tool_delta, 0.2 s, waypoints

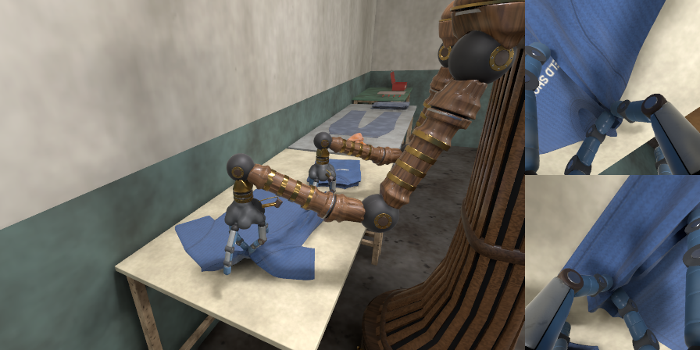R 248 668 1263, 0 100 0, -81 0 59, 0, tips 0 -12 176, 129 0 171, 0 7 173, -116 0 177. L -80 587 785, 0 100 0, 87 0 -50, 0, tips 0 10 175, 115 0 177, 0 -9 173, -116 0 177. Base. Camera 1492, -2 39 92, 100 6 0

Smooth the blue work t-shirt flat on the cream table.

R500505489500501499500t500519487i500500500m500477483r500500500 L500500499501501500501t500483488i500500500m500525481r500500500
